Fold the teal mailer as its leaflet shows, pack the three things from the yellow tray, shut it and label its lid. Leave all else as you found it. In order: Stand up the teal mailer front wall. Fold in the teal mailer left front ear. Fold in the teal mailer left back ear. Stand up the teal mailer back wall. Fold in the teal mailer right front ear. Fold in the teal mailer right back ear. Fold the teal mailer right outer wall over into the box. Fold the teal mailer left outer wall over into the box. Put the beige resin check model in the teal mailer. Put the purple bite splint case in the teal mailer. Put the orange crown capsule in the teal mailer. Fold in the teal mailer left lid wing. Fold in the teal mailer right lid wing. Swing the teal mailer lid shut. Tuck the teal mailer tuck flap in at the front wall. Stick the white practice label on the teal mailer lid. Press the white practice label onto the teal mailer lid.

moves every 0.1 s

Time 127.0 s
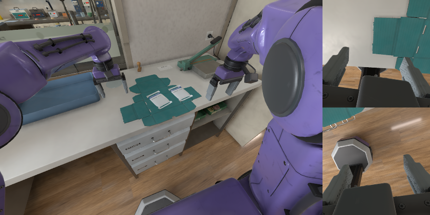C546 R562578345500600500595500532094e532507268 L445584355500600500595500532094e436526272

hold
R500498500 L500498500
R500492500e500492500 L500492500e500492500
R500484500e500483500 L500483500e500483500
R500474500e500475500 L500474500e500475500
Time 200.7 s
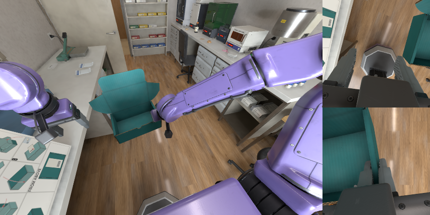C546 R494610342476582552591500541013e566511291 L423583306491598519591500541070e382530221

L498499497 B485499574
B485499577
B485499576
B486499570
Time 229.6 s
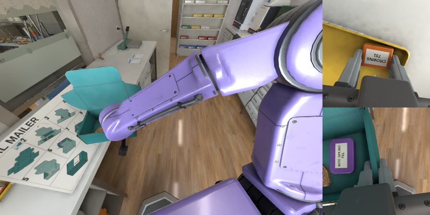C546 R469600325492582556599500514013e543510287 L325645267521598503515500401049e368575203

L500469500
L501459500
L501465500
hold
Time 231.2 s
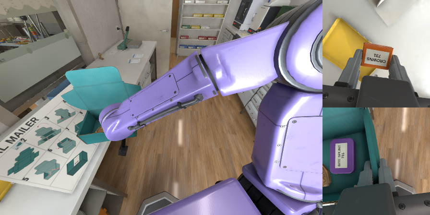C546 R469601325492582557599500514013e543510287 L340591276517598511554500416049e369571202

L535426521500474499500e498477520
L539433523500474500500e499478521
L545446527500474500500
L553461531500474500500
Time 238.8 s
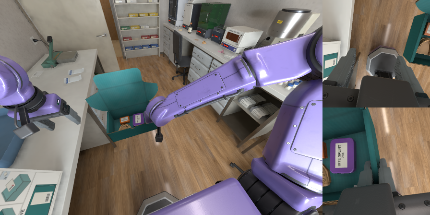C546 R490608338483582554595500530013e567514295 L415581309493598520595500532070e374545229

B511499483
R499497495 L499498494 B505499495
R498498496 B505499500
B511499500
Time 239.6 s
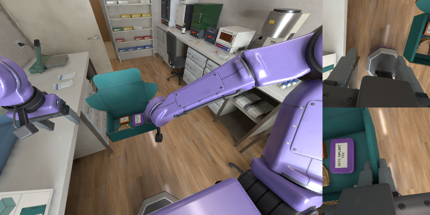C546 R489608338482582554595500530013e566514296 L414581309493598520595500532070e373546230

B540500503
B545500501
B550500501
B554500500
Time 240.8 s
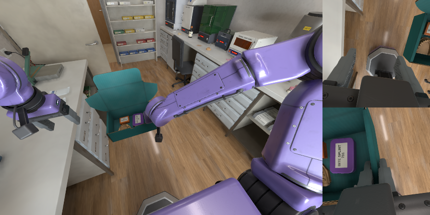C546 R489608339483582554595500530013e566514296 L414581309493598520595500532070e374546230

B581500499
B581500499
B582500499
B582500500
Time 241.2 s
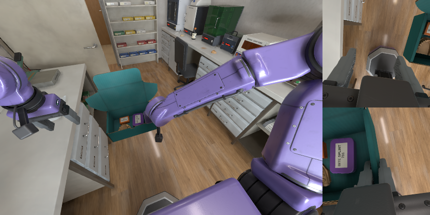C546 R489608338483582554595500530013e566514296 L414581309493598520595500532070e374546230

B582500499
B581500499
B579500499
B577500500
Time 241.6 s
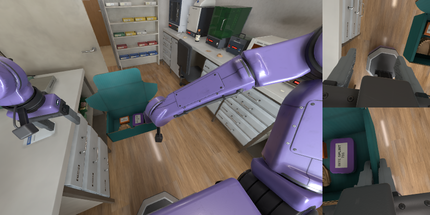C546 R490608338483582554595500530013e567514296 L414581309493598520595500532070e374546230

B575500500
B573500500
B570500500
B567500499
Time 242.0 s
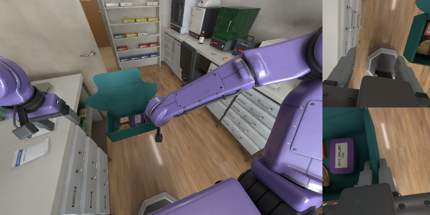C546 R490608338483582554595500530013e567514296 L414581309493598520595500532070e374546230

B563500499
B559500499
B554500500
B550500500
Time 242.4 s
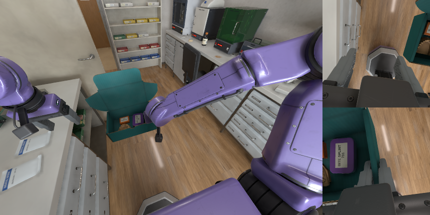C546 R490608338483582554595500530013e567514296 L414581309493598520595500532070e374546229

B545500500
B540500500
B534500500
B529500500
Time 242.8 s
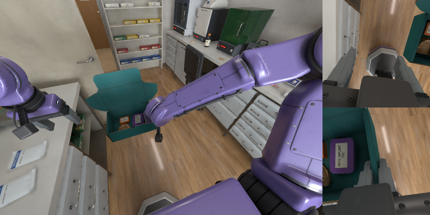C546 R490608338483582554595500530013e567514295 L414581309493598520595500532070e374546229

B523500500
B518500499
B512500499
hold
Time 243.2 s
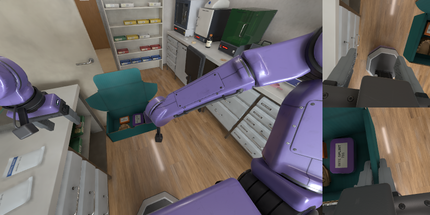C546 R490608338483582554595500530013e566514296 L414581309493598520595500532070e374546230

B501500502
B499500507
B500500515
B500500523
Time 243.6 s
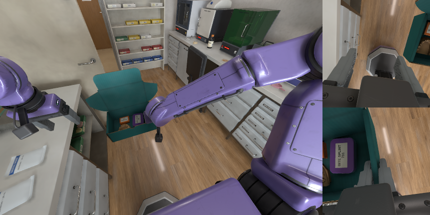C546 R489608339482582554595500530013e566514296 L414580310493598520595500532070e373546230

L498501500 B500500531
R498500500 B500500538
B500500545
L500499498 B500500551
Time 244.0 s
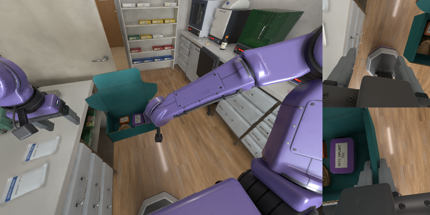C546 R489608338483582554595500530013e566514296 L414581309493598520595500532070e373546229

R499499499500499501500 B500500557
R499499500 B500500563
B500500568
B500500573
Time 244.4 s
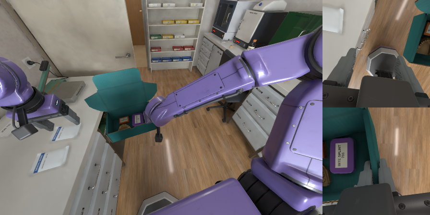C546 R489608338482582554595501531013e565514298 L414581309493598520595500532070e373546226

B500500577
B500500582
L499500499 B500500585
B500500588
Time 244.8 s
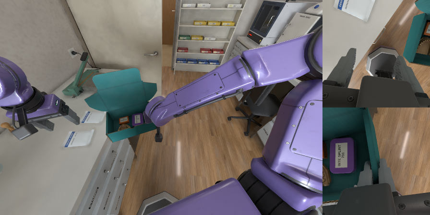C546 R489608338482582554595501531013e567514296 L414581309493598520595500532070e374546229

B500500590
B500500592
R499499499 B500500593
B500500594
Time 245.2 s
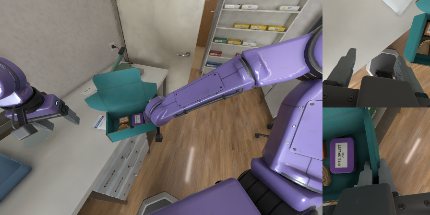C546 R489608338482582554595501531013e567514296 L414581309493598520595500532070e373546229

B500500594
B500500593
B500500591
L501499499 B500500589
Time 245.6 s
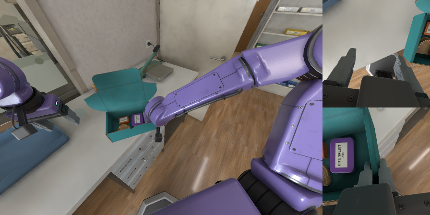C546 R489608338482582554595500531013e564514298 L414581309493598520595500532070e373546225

B500499586
B500499583
B500499580
R501499500 B500499576
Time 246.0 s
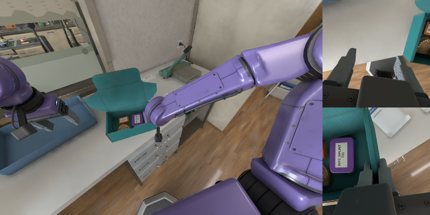C546 R489608338482582554595500531013e566514296 L414581309493598520595500532070e374546229

B500499571
B501499565
L501500500 B501499559
B500499553
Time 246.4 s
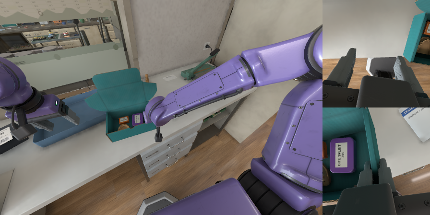C546 R489608339482582554595500531013e565514298 L414581309493598520595500532070e373546227

R501499500 B500499547
R501499499 B500499540
L501499500 B500499533
R501500500 B500499527
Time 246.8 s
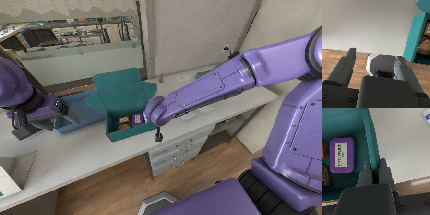C546 R489608338482582554595500531013e567514296 L414581309493598520595500532070e374546230

B500499519
B501499512
R501499500 L501500501
hold
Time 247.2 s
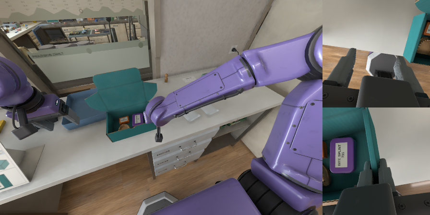C546 R489608338482582554595500531013e567514296 L414581309493598520595500532070e374546230

hold
hold
hold
R501517504 L496519517505518496490 B500500500
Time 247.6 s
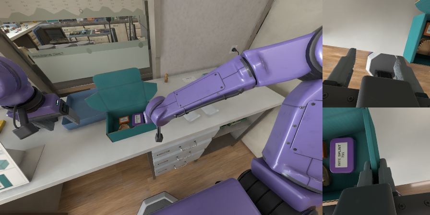C546 R489608338482582554595501531013e567514296 L414581310493598520595500532070e374546230

R502535508e482509516 L493537536510536491500
R503552512e474516525 L489554550513551488500
R501555513500500500500e474521530 L486558555515555487500
R502556511e475526531 L486558554516555487500
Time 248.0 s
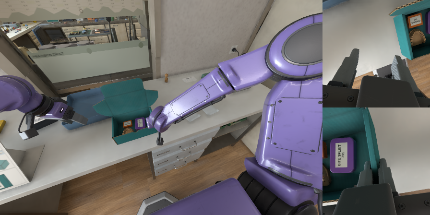C546 R490621342482582554595500531013e560518303 L412595323516594529598488485060e370558231

R503553507e477529530 L487555553517555487500
R503541503e483525523 L488548555520554487500
R501527501e490518516 L488540558522552487500
R500513501e496510508 L494528559523546488500
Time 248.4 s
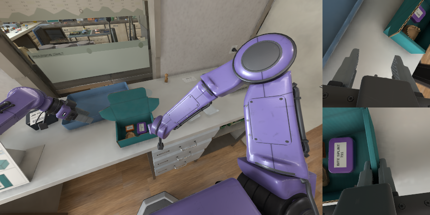C546 R491637344482582555595501531013e553526311 L407613343551582526562485423060e371570243

Re498504503 L505517555523539490500
R501503499499500498500 L526508545519528492500
L541504533514518494500
L537501519508509497500
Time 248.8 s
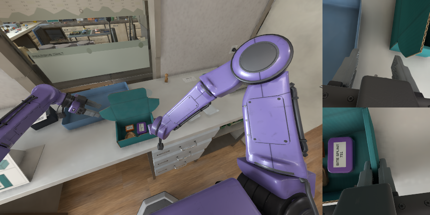C546 R491637344482582555595500531013e553527312 L413616357566572522535497406060e381577261

L522499509
hold
hold
hold
hold
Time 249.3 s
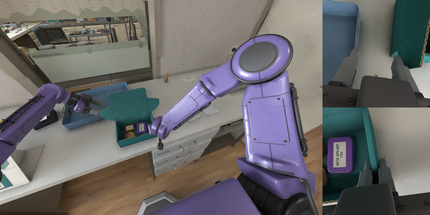C546 R490637344482582555595500531013e553527312 L418616359567571522532500405060e382577263

hold
L500501497
L500501492
L503501484
L508500478500500499500
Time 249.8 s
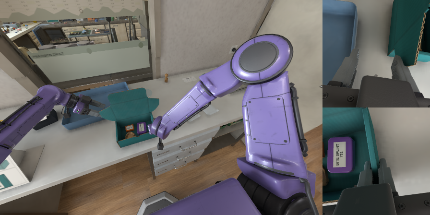C546 R490637344482582555595500531013e553527312 L418616356567571523532500405060e381577261

L515500475e485503477
L522500476
L530500481
L535499487500500500500
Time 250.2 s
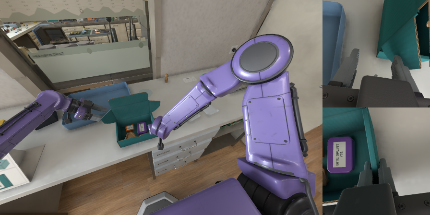C546 R491637344482582555595500531013e553527312 L425616348567571523532500405060e376578254

L538500494
L536500500
L531500507
L524500511
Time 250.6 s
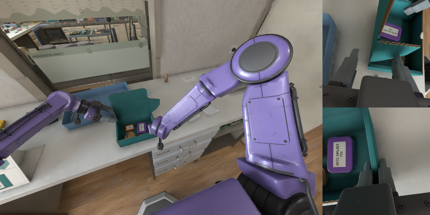C546 R491637344483582555595500530013e553527312 L437616348567571523532500405060e377577255

L516500512
R501502500499500500500 L509500510500500500460
L505499506500500500460
L501499503500500500460
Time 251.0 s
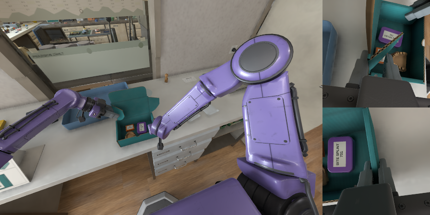C546 R491637344482582555595500530013e553527312 L440616351567571522532500405022e379577258

L500500501500499500490e500503500
L500501501500499500490
L500501500500500500490
L500502500500500500494
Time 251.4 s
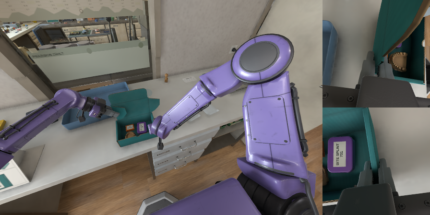C546 R491637344482582555595500530013e553527312 L440616351567570522532500405008e379577259

L500502500500500500495
R500502500500500499515 L500503501
R500499500
R500493500
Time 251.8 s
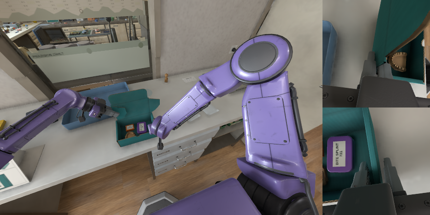C546 R491637344483582554595500530028e552527312 L440616351567570522532500405007e379578259

R500479498
R501466497e517480482
R501453497
R503448498499498500500
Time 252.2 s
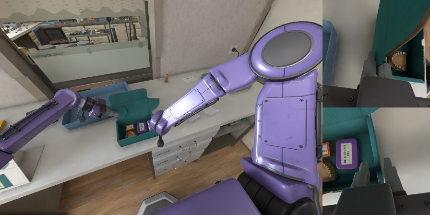C546 R491626343483582555595500530028e557521307 L440616351568570523532500405007e379578259

R513456506497486499500
R524470516495473499500e583517495
R530485527495463499500e596541507
R528493534496460501500e588556511
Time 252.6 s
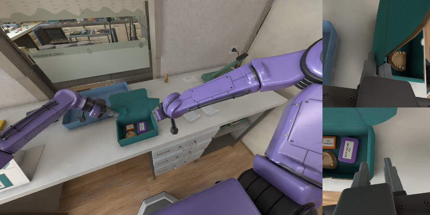C546 R498615348469585543583501556028e580523303 L440616351567570523532500405007e379578259

R522497539497459502500e569563512
R515499544498458503500e550565514
R512501547500457504532
R512503551500455506500
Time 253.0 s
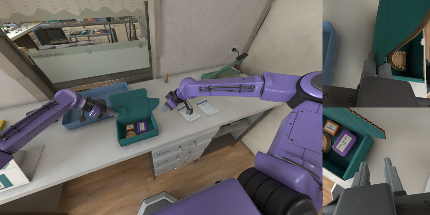C546 R504615362450584521547506588042e599544307 L440616351567570523532500405007e379578259

R510503554501454508500
R504501556502454510500
R493500554503456512500
R479500547504461513500
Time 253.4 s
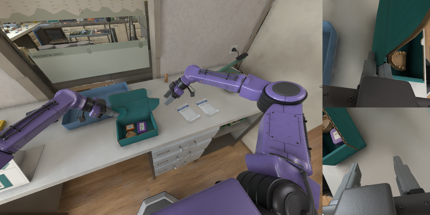C546 R505616380438578492496507600060e592558318 L440616351567570523532500405007e379578258

R465500532505467513500
R452500511505476511500
R450500496503485507500
R464500491502493504500
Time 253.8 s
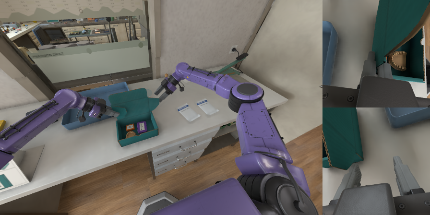C546 R493616385434571478470501595060e574565327 L440616351567570523532500405007e379578258

R482499495
hold
hold
hold
